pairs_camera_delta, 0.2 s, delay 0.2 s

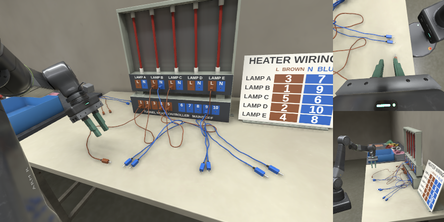R -238 71 584, 48 84 26, -37 46 -81, 27. Base. Camera 430, -9 -89 -45

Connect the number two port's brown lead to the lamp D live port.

position x=-9 y=+33 z=-14 rotation rx=+0.3 ry=+5.3 rz=+2.9
